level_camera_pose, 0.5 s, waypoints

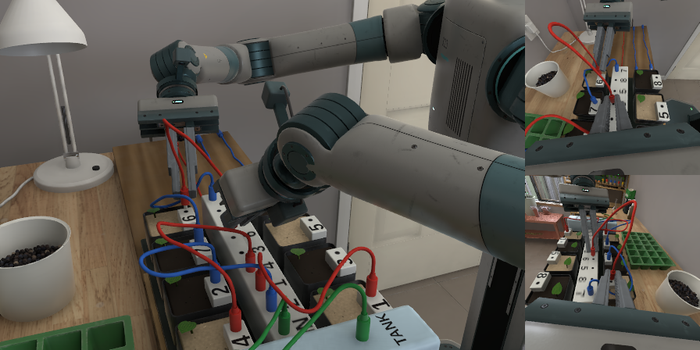R -120 371 676, 14 50 -85, -99 0 -16, 12. L -38 372 594, -37 71 60, 85 0 52, 12. Base. Camera 520, 0 46 89, 100 1 0
R470593419514550415401500484012 L490593398463571560585500552012 B500500500

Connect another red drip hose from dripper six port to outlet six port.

R470595419514550415401500484000 L490595398463571560585500552000
